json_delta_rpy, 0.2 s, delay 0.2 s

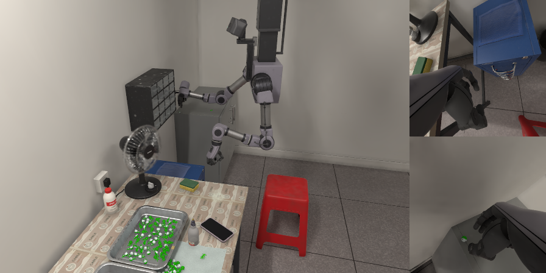R 630 -440 871, 3 3 -100, 30 -95 -2, 32, tips 15 23 124, 23 71 126, 5 70 125, -11 41 66, -27 38 60. L 307 329 769, -45 -7 -89, -82 -36 45, 18, tips 16 -24 108, 23 -69 110, 5 -44 74, -11 -40 66, -27 -38 60. Base. Camera 295 2011 1797, 5 -89 -45, -100 -5 -2

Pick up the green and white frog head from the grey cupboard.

{"right": {"position": {"x": -0.3, "y": -0.2, "z": 0.1}}, "left": {"position": {"x": -0.5, "y": -0.1, "z": 0.1}, "grip": 0.18}}
